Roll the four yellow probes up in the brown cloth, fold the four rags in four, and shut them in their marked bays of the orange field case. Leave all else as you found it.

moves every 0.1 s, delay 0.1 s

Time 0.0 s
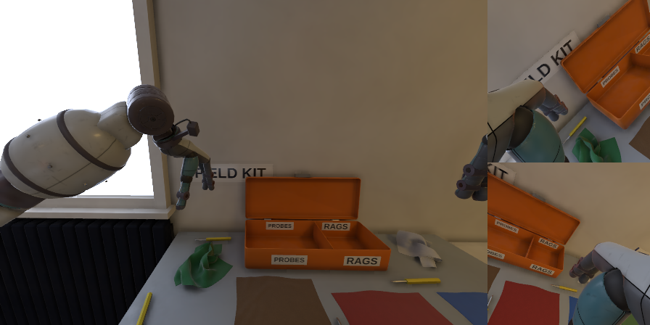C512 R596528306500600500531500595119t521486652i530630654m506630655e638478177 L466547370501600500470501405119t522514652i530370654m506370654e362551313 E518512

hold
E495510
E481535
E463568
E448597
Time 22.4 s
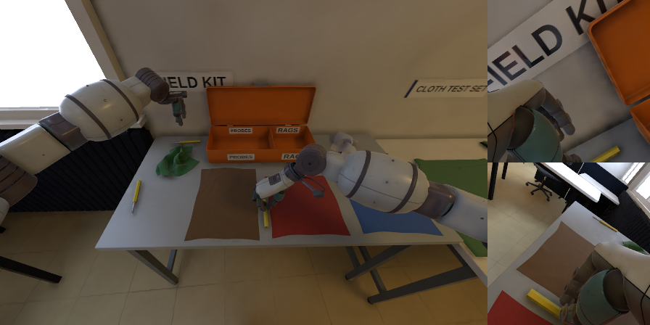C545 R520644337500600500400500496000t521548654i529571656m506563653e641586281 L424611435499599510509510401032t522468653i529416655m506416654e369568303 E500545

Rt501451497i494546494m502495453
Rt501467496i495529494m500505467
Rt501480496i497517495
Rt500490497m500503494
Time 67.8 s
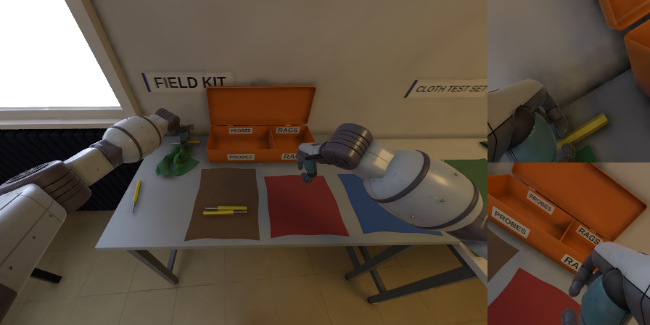C545 R553620356501600500499500600010t524536633i526579635m509554592e645595266 L419657444500600500508500400002t524459633i527428635m509446586e386584309 E500545

Li500504499m500500497
hold
L500500500m500499498
L500498500
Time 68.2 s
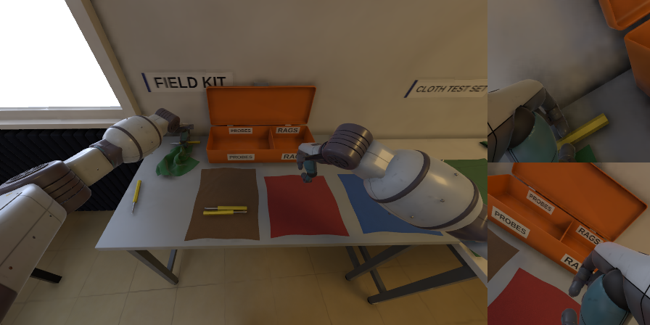C545 R553620356501600500499500600010t524536633i526579635m509554592e645595266 L419657444500600500508500400002t524459633i527428635m509446582e386584309 E500545

L500496500
L500493501t501496498
L500491501
L500491500
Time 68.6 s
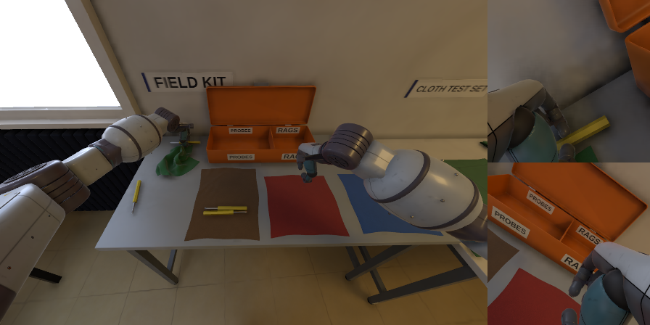C545 R553620356501600500499500600010t524536633i526579635m509554592e645595265 L419655444500600500508500400002t524459633i527428635m509445581e386583309 E500545

L500491499
L500491500499501500500
L500491500
L500492500
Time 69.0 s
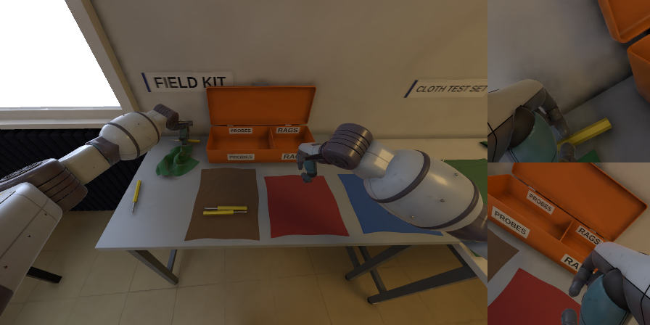C545 R553620356501600500499500600010t524536633i526579635m509554592e645595266 L419651444500600500507500400001t524458633i527429635m509445581e385582309 E500545

L500492500
L499491500
L500491500
L500491500
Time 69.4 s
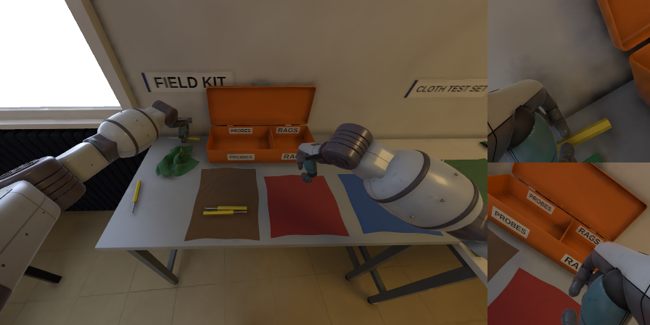C545 R553620356501600500499500600010t524536633i526579635m509554592e645595266 L419648444500600500507500400001t524458633i527429635m509445581e384581309 E500545

L500491500
L500494500
hold
hold
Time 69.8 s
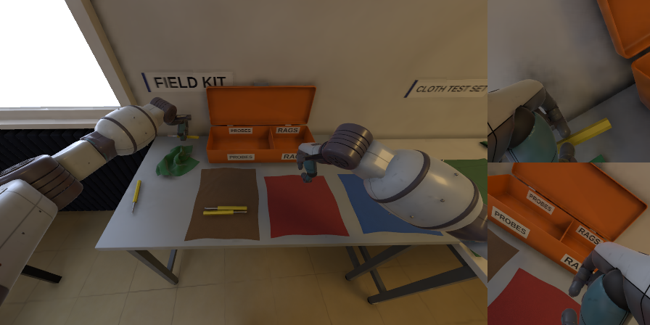C545 R553620356501600500499500600010t524536633i526579635m509554592e645595266 L419645444500600500507500400001t524458633i527429635m509445581e383580309 E500545

hold
L500497499
L500493498
L499487497
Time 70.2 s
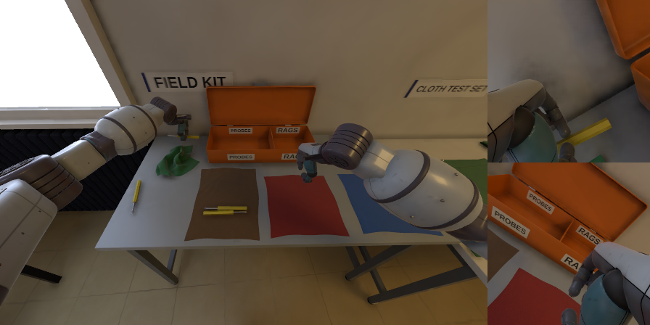C545 R553620356501600500499500600010t524536633i526579635m509554592e645595265 L419644444500600499507500400001t524458633i527429635m509445581e383580309 E500545

L500482495
L501478493e489490496
L501476490500501500500e486489494
L501479484e482491490
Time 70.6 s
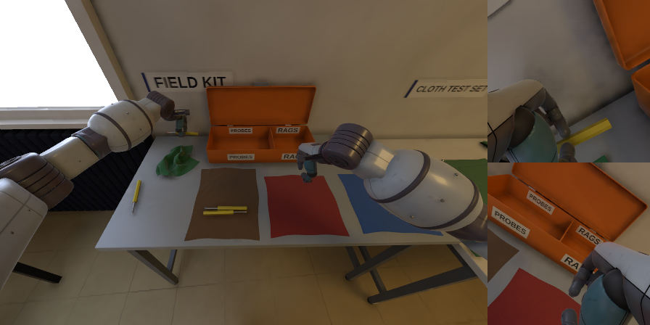C545 R553620356501600500499500600010t524536633i526579635m509554592e645595265 L419637442500600500507500400001t524458633i527429635m509445581e380577308 E500545

L503483479
L503491475500501500500
L505496473
L505500472
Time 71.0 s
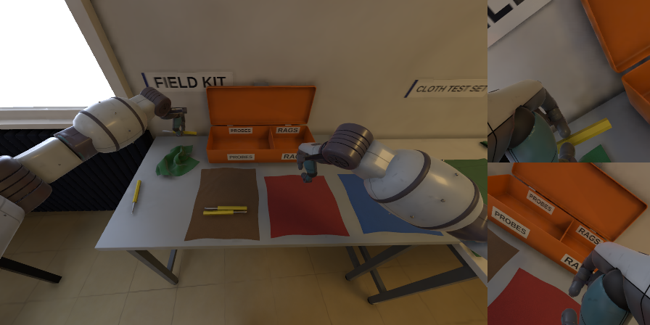C545 R553620356500600500499500600010t524536633i526579635m509554592e645595265 L420630433500600501506501400001t524458633i527429635m509445581e372575303 E500545

L505500472
L505500472
L506500472e484498484
L505501472499501500500e485497485
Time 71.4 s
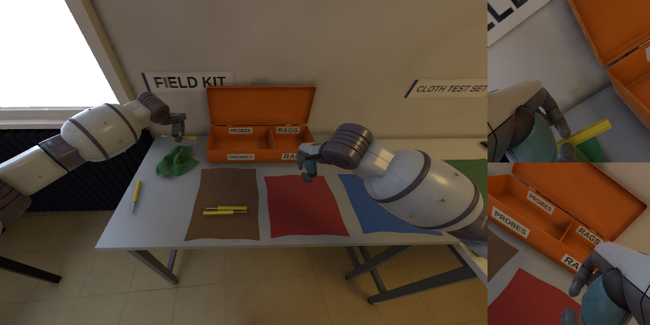C545 R553620356500600500499500600010t524536633i526579635m509554592e645595265 L423630421500600501505501400001t524458633i527429635m509445581e365576296 E500545

L506500472e486497485
L506501472
L505500472
L505500472499501499500
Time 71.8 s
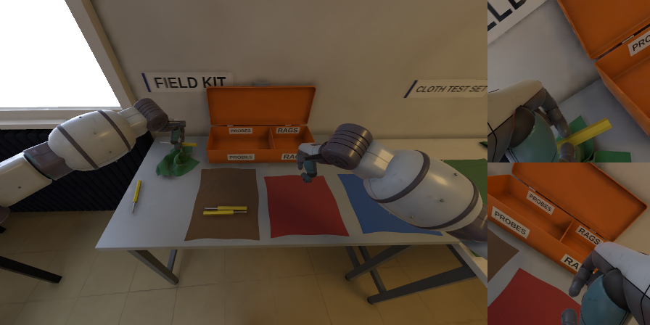C545 R553620357500600500499500600010t524536633i526579635m509554592e645595266 L425631410500600501505501400001t524458633i527429635m509445581e359575290 E500545

L505500472
L505500472
L505501472
L506500473e489496487
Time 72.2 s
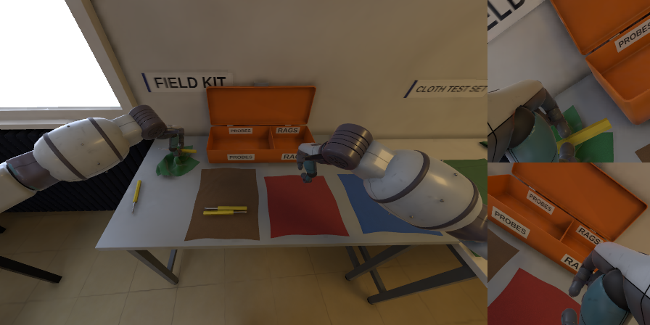C545 R553621356500600500499500600010t524536633i526579635m509554592e645595265 L427631399500600501504501400001t524458633i527429635m509445581e354576283 E500545

L506500472499501500500e489495488
L506500472e490496488
L507501473e492498488
L510500475
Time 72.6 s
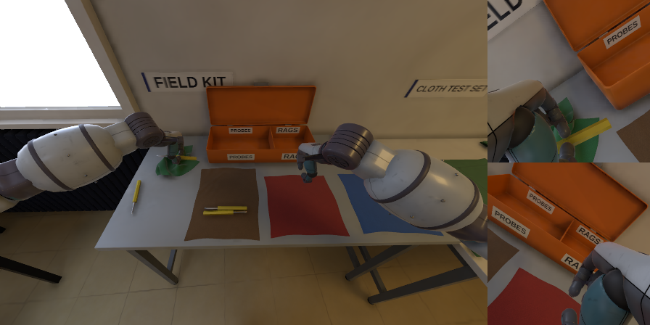C545 R553620356500600500499500600010t524536633i526579635m509554592e645595265 L429630387500600501503501400001t524458633i527429635m509445581e349574277 E500545

L513502476
L517503479
L521503481
L523503483
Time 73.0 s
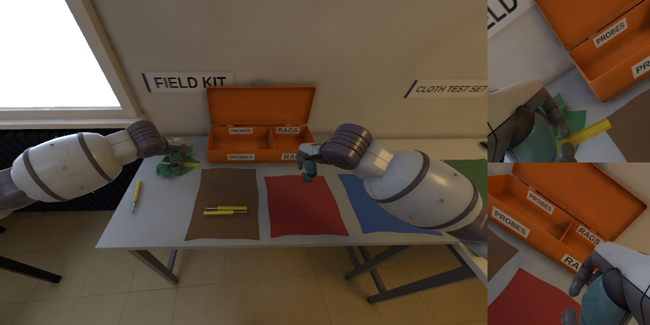C545 R553620356501600500499500600010t524536633i526579635m509554592e645596266 L435632378501600500503500400001t524458633i527429635m509445581e348575274 E500545

L523503484500501500500
L523503484
L524503484e507505508
L524503484
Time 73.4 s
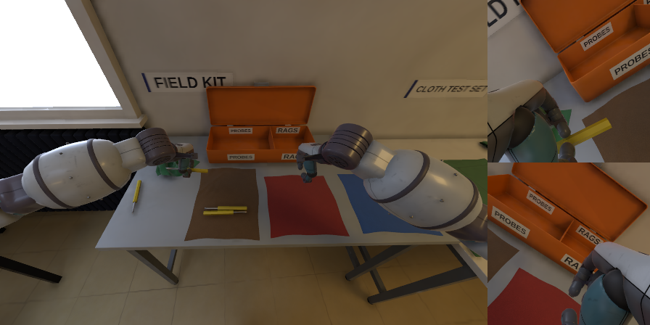C545 R553620356501600500499500600010t524536633i526579635m509554592e645595266 L445633371501600501502501400001t524458633i527429635m509445581e350578276 E500545

L523503485
L523503485
L524504484
L523504484
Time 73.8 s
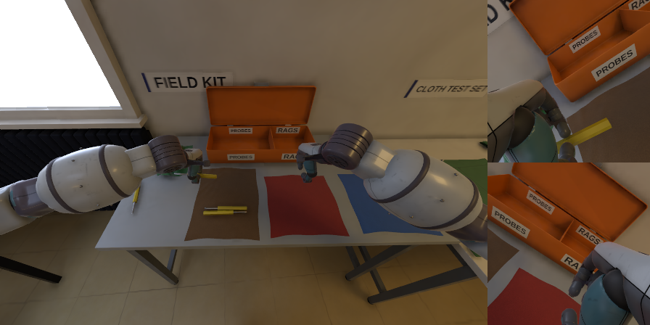C545 R553620356501600500499500600010t524536633i526579635m509554592e645595266 L454634365501600501502501400001t524458633i527429635m509445581e353581279 E500545

L524503484499501501500
L523503485e511507511
L524503484e512507511
L523503484500500500500e512509509
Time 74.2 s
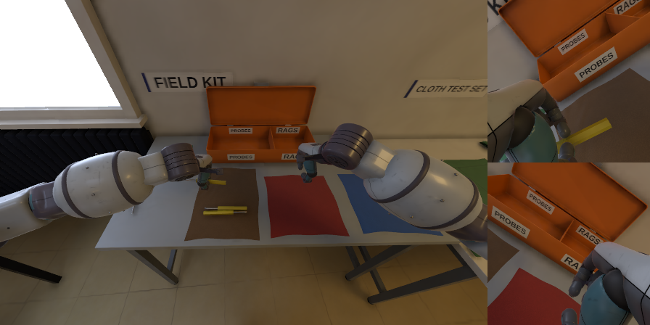C545 R553620356501600500499500600010t524536633i526579635m509554592e645595266 L465636357500600500501500400001t524458633i527429635m509445581e359585284 E500545

L524503484e513511509
L523504484e514511510
L523504485
L523504485
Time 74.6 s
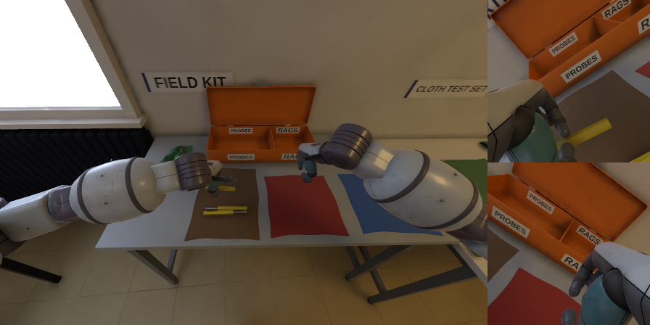C545 R553620356501600500499500600010t524536633i526579635m509554592e645595266 L474637352500600500501500400001t524458633i527429635m509445581e363589287 E500545

L522507485
L519514487
L515520490
L508521495
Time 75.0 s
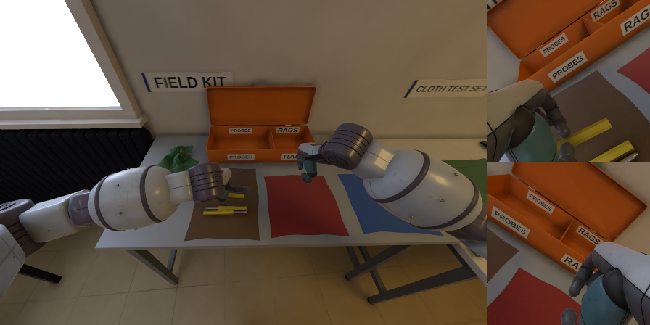C545 R553620356501600500499500600010t524536633i526579635m509554592e645595266 L482641346500600500501500400001t524458633i527429635m509445581e369594290 E500545

L503519499e501506497
L500515500
L500510500
L500506500
